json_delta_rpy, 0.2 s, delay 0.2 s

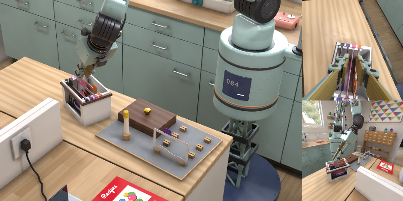R 596 -457 174, -21 -52 -83, -92 38 0, 22. Base. Camera 1880 652 1210, -70 -43 -57, -54 84 2

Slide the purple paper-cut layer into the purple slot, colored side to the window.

{"arm": {"position": {"x": 3.9, "y": 21.4, "z": 5.1}, "rotation": {"roll": -0.2, "pitch": 0.3, "yaw": 8.0}}}
